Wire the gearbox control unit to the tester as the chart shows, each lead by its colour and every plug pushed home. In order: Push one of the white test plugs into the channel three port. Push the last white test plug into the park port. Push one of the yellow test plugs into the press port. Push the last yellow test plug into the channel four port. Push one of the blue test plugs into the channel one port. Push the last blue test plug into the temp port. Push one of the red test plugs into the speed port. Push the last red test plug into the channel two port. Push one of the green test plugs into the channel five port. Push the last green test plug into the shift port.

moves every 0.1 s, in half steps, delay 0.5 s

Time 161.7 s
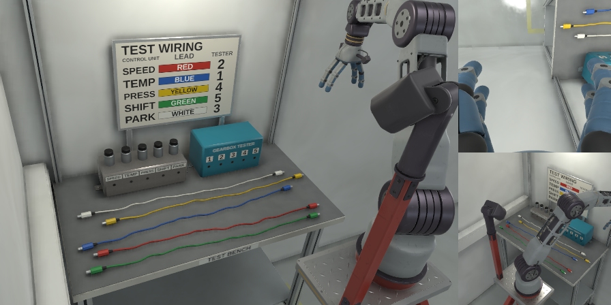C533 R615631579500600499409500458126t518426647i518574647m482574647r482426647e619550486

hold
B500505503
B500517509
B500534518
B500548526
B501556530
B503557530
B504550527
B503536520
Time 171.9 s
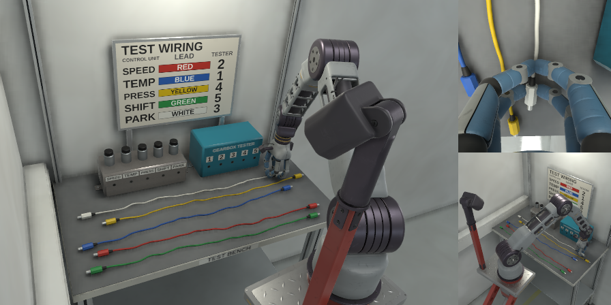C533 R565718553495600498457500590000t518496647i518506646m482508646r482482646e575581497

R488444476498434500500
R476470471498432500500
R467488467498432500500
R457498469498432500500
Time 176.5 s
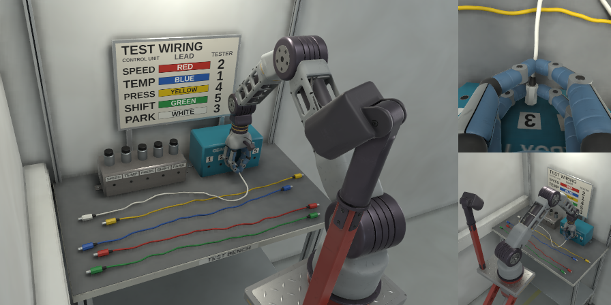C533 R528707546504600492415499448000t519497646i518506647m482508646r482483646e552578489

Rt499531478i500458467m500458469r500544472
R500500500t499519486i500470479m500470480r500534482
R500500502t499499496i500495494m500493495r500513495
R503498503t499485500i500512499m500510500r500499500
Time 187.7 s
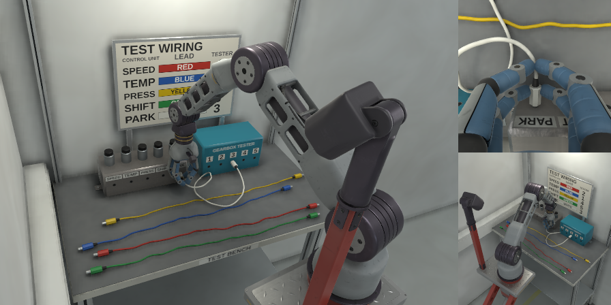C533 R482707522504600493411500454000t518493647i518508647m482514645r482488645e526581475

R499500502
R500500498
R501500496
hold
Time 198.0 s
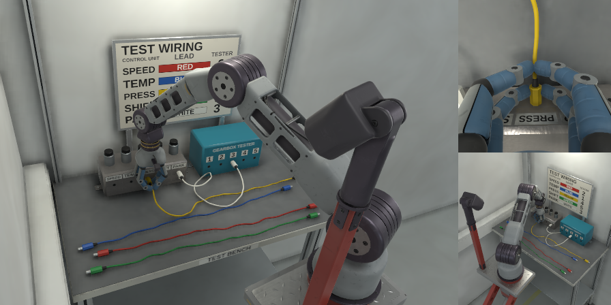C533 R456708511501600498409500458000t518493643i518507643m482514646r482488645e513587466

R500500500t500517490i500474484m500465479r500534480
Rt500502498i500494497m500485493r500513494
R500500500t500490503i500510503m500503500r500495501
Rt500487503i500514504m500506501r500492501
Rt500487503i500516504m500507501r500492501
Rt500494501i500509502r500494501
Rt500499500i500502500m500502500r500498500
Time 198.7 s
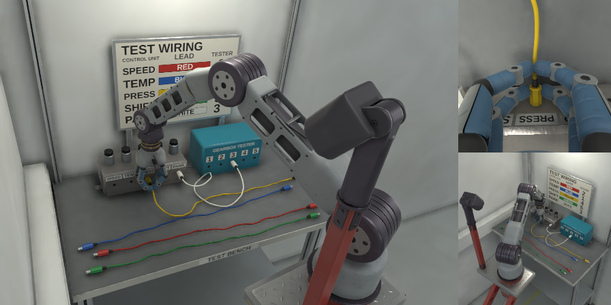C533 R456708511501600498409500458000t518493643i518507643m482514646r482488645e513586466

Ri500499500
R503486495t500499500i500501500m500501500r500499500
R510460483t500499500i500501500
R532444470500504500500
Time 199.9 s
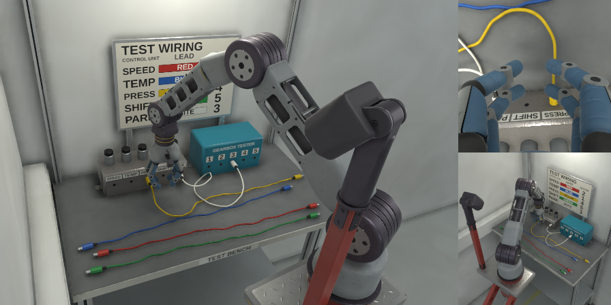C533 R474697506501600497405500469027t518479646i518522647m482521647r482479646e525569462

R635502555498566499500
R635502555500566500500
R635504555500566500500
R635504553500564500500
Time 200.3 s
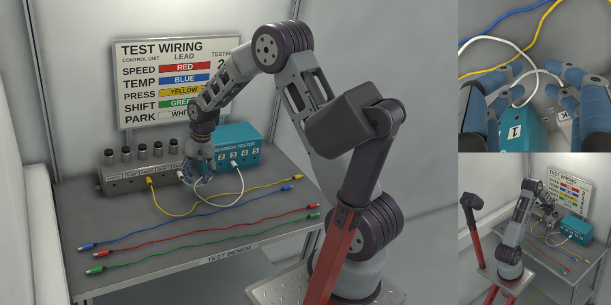C533 R501698517499600497400499505027t518478646i518522647m482521647r482478646e539564469

R635504555498562499500
R633504556498556499500
R631504554500550500500
R625502549500542500500
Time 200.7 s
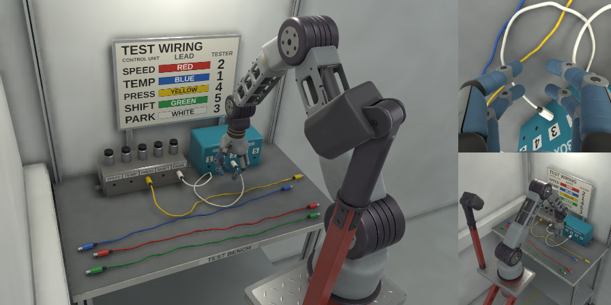C533 R528698528497600496413499549027t518478646i518522647m482521647r482478646e555562476

R614502546500534500500
R599502542500524498500
R585502535501514498500
R569502528501508498500
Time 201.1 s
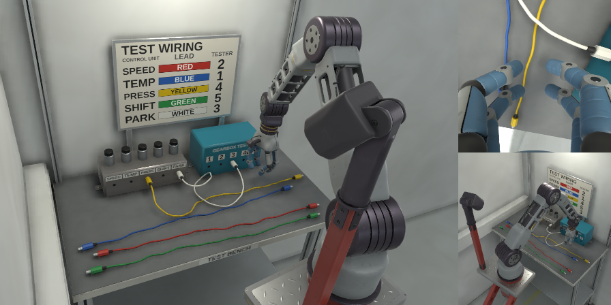C533 R555699539496600496439500579027t518478646i518522647m482521647r482478646e570563482

R555502522
R536502514500500500500
R518500508
hold
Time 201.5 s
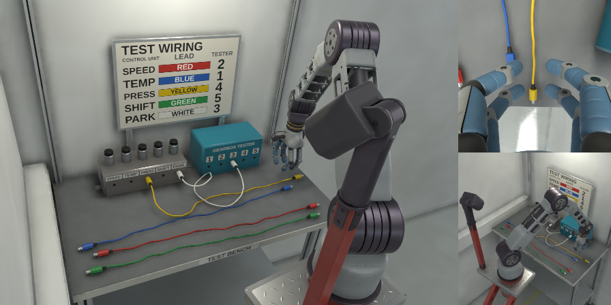C533 R575699547495600497455500589027t518478646i518522647m482521647r482478646e582566486

hold
hold
R498520499
R496542499
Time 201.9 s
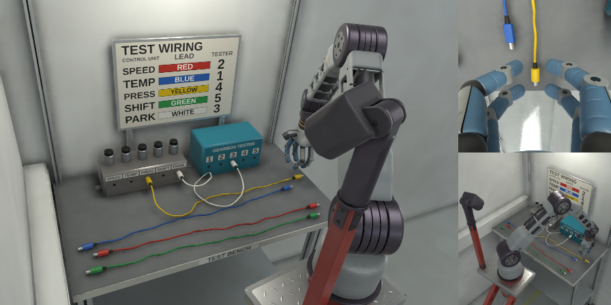C533 R584700550495600497456500590027t518478646i518522647m482521647r482478646e587567488

R496560499
R498560500
R500556500
R500548500t500501500i500498500m500498500r500501500
R500534500t500504500i500495500m500495500r500505500
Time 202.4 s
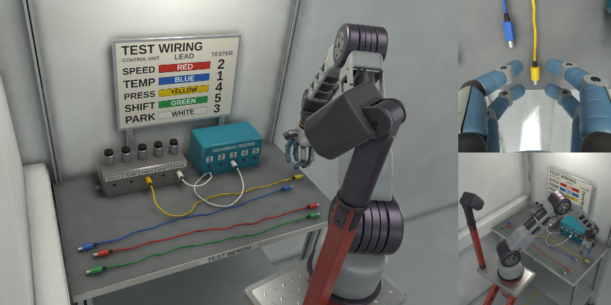C533 R583702550495600497456500590027t518478646i518522647m482521647r482478646e586570490

R500522500
R500510502t500504500i500496500m500496500
Rt500507497i500489496m500489496r500511496
R500502500t500516494i500477490m500477490r500523490
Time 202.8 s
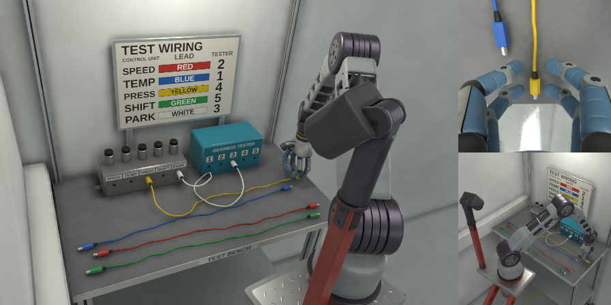C533 R583714550495600497456500590027t518478646i518522647m482521647r482478646e586577495

Rt500518492i500474487m500474487r500526487
Rt500521489i500471482m500465479r500535479
Rt500524486i500467477m500459472r500542473
Rm500459472
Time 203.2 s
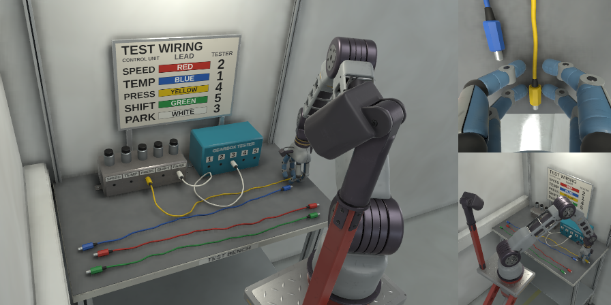C533 R583718550495600497456500590018t518483646i518517647m482517646r482482646e586578496

Rt500524485
Ri500467476r500541472
hold
hold
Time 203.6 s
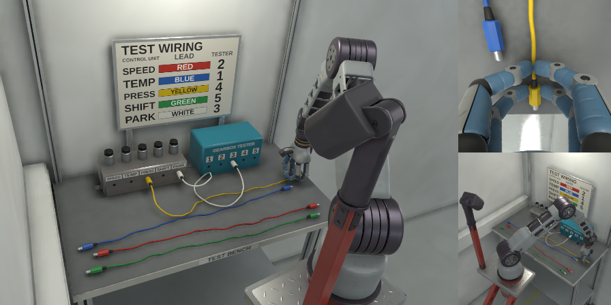C533 R583718550495600497456500590000t518492643i518506642m482513645r482486645e586579496

R500478500
R498454500500496500500
R496428499502482500500
R491420498500464498500
R478426493500448498500
R461446491500440498500
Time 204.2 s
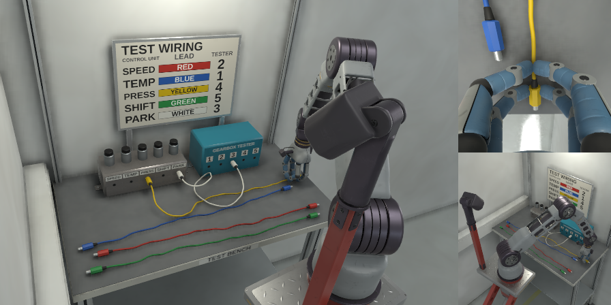C533 R583717550495600497456500590000t518492643i518505642m482513645r482487645e586578496

R447470486500436500500
R445486485500434500500
R445496485498434500500
R445500485500436500500
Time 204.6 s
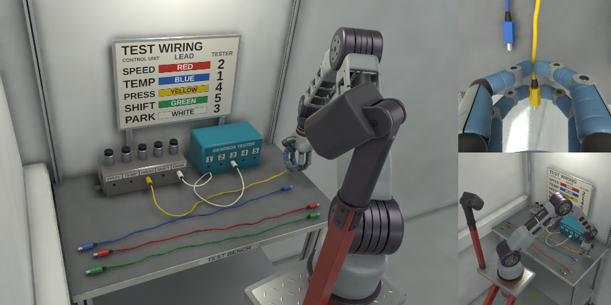C533 R581702550496600497438500578000t518492643i518505642m482513645r482487645e585569489

R445500485500436500500
R445500485500436500500
R443502485500436498500
R438504484500436500500
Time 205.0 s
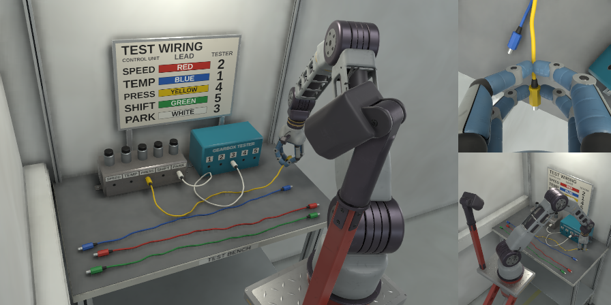C533 R570698547498600496410500543000t518492643i518505642m482513645r482487645e578565486

R431510486500438500500
R428520493500444500500
R439532505500460500500
R456540513500478500500
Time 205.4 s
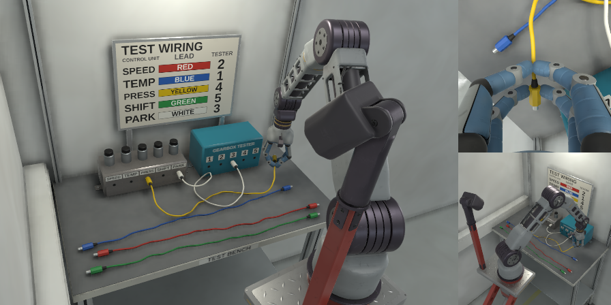C533 R559698544501600495400500499000t518492643i518505642m482513645r482487645e571565484

R473538517500492500500
R481532513
R492516508
hold
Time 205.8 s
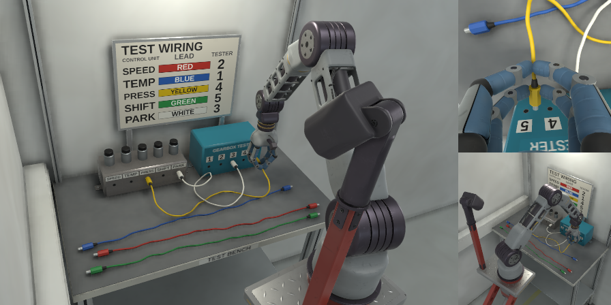C533 R546702542502600496408501462000t519492643i518505642m482513645r482487645e563568485

hold
R500500500
hold
R500500502
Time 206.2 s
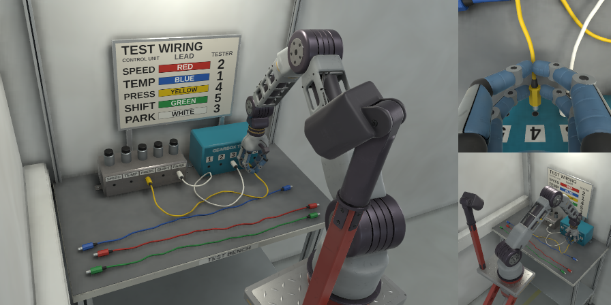C533 R542708545503600496409501458000t519492643i518505642m482513645r482487645e560574489

R501500506500498502500
R500500508
R498500509500500502500
R496500509
R494500510
R495500512
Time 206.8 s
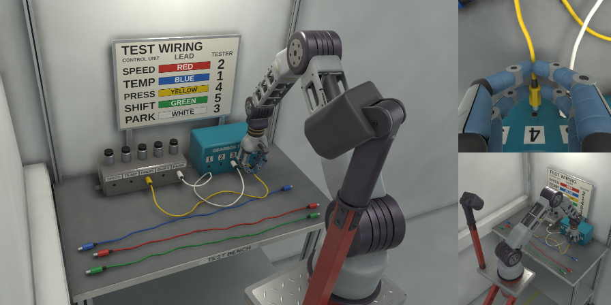C533 R542708545502600496409501458000t519492643i518505642m482513645r482487645e560574489

R495500512
R495500512m500459472
R493500512
R493498514
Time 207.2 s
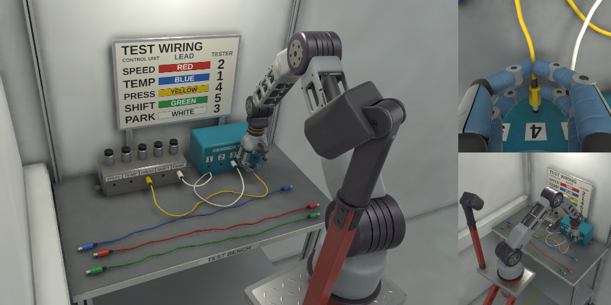C533 R541708547501600496409500458000t519492643i518505642m482513645r482487645e560575490

R494498516
R492498516
R490498519
hold
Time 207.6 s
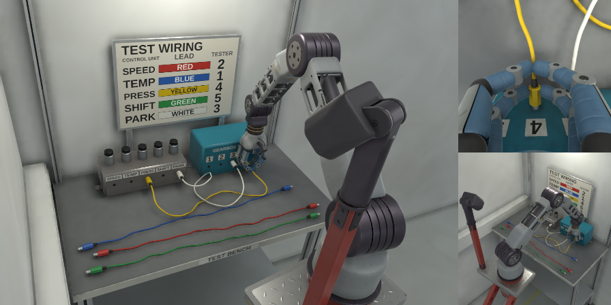C533 R540708549501600496409500458000t519492643i518505642m482513645r482487645e559576490

hold
hold
R498500507
R499500502
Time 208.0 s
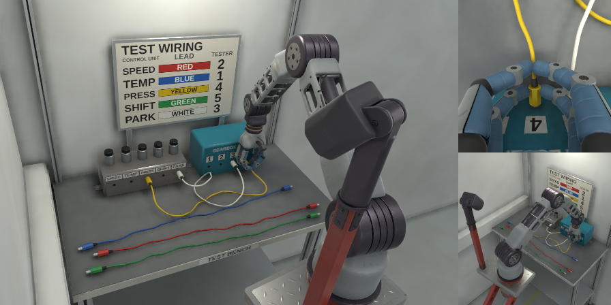C533 R540708551502600496409500458000t519492643i518505642m482512645r482487645e559577491

R500500498
R501500498
hold
hold
hold
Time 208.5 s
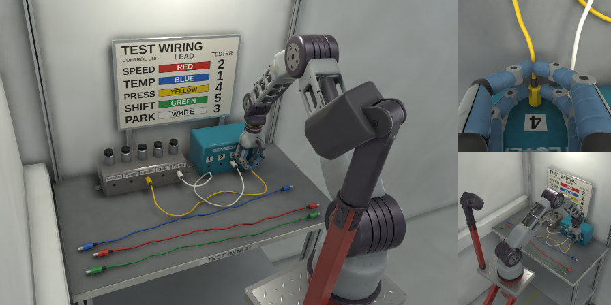C533 R540708551501600496409500458000t519492643i518505642m482512645r482487645e559577491

Ri500468477r500541473
R500500500t500516491i500477486m500468482r500532482
Rt500501499i500497498m500489495r500512495
Rt500490503i500513504m500505501r500495501
Rt500488503i500516504m500507501r500493501
Rt500487503i500517504m500508501r500493501
Rt500495501i500508502r500495501
Rm500502501r500499501
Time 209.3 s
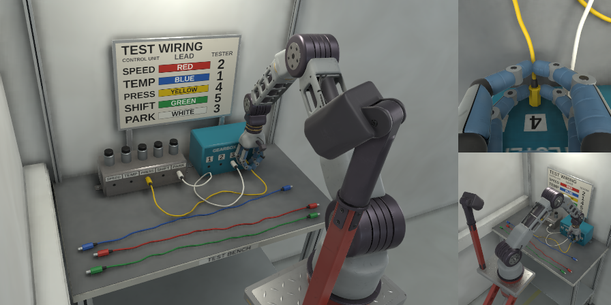C533 R540708550501600496409500458000t519491643i518505643m482513645r482487645e559577491

Ri500499500
R502486493t500499500i500500499m500501500r500499500
R508462482t500499500i500501500
R519446467500510500500i500501500m500501500
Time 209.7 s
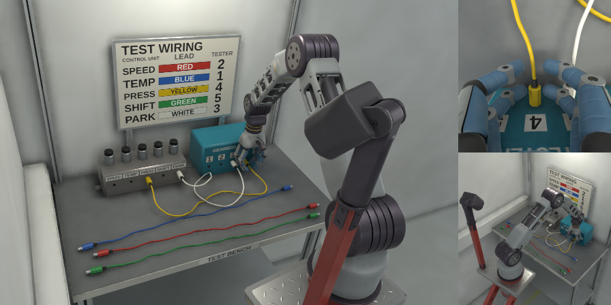C533 R540708550501600496409500458026t519479647i518521647m482520646r482480646e559577491

R530450454500528500500
R537468450500548500500
R539486459498562500500
R539500474498570500500
R539504482498574500500
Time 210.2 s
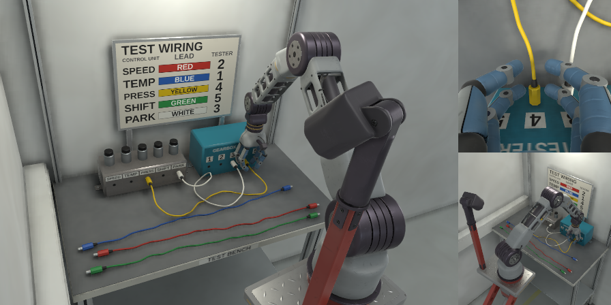C533 R540705549501600496409500458026t519479647i518521646m482521647r482479647e560574489

R537504485500574500500
R538504487498574500500
R538504487498572500500
R540504488498572500500
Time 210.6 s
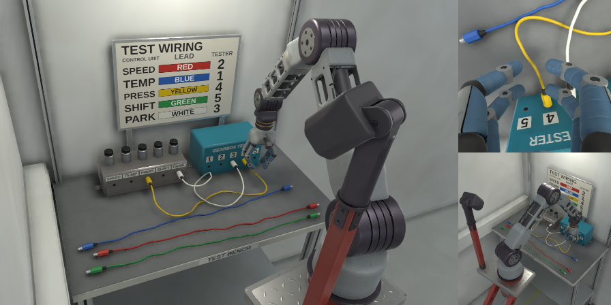C533 R547697540500600496401500486027t519478647i518521647m482522647r482478647e565564482

R542504488500572500500
R548506486500572500500
R550506486500560500500
R548506486498540500500
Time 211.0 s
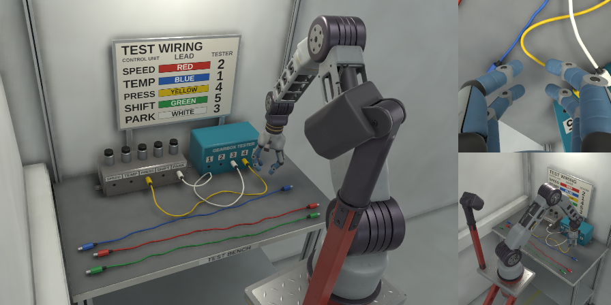C533 R556698536498600496409500542027t519478647i518521647m482522647r482478647e571562481

R534504489500520500500
R517502494
hold
hold
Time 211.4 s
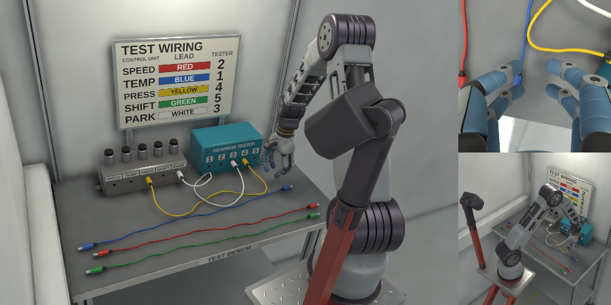C533 R565699534496600497441500581027t519478647i518521647m482522647r482478647e576560480

R500520500
R498542500
R498558500498500500500
R498560500
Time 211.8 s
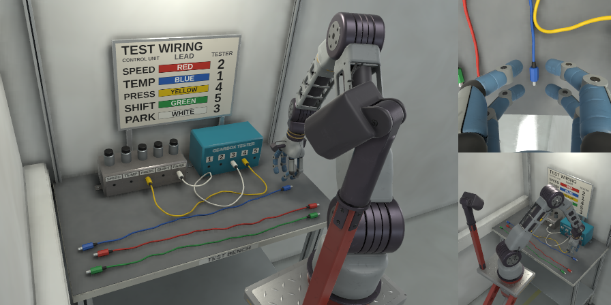C533 R570700532495600498452500588027t519478647i518521647m482522647r482478647e579559480

R500556500
R500546500t500502500i500498500m500498500r500502500
R500532500t500505500i500495500m500495500r500505500
R500522500m500495500
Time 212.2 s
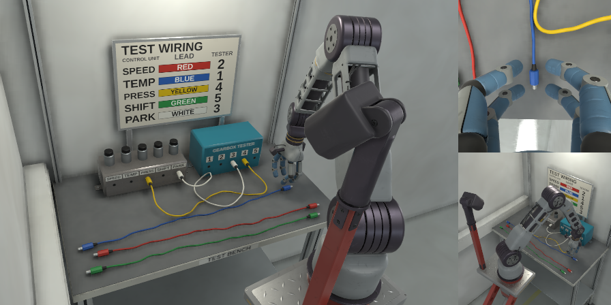C533 R570707532495600497452500588027t519478647i518521647m482522647r482478647e578564484

R500512500t500503499i500495498m500495498r500505498
Rt500512496i500481493m500481493r500519493
Rt500520491i500471486m500471486r500529486
Rt500517493i500477489m500475489r500525489
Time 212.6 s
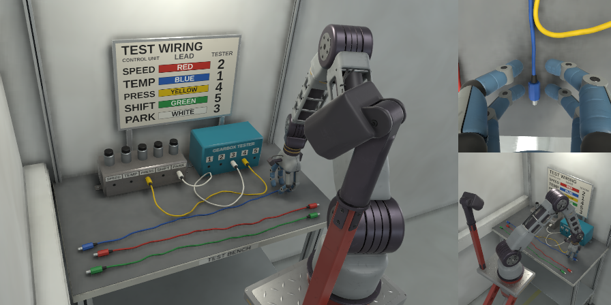C533 R570716532495600497452500588024t519480647i518520647m482521647r482480647e578570490

Rt500520489i500472482m500464479r500535479
Rt500525485i500466476m500458472r500541473
hold
hold
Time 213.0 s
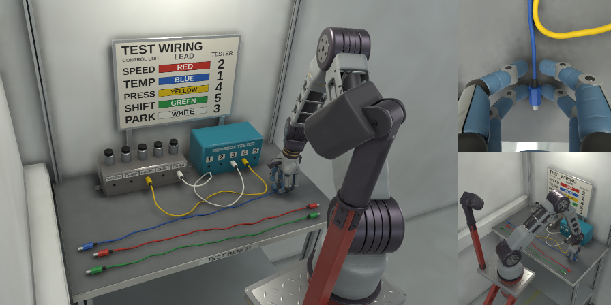C533 R570718532495600497452500588000t519491644i518507643m482514645r482487645e578571490

hold
hold
hold
R500476500
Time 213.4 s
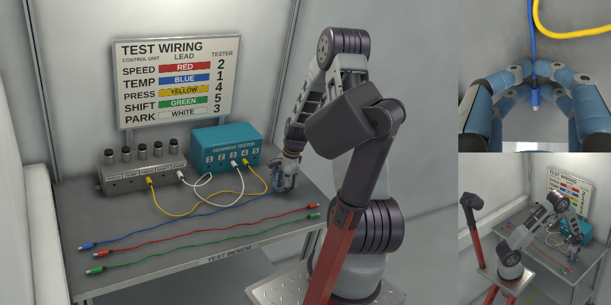C533 R570718532495600497452500588000t519492644i518506643m482513645r482487645e578571490

R500450500500498500500
R494420499500486500500
R481412498500470498500
R452424495500452498500
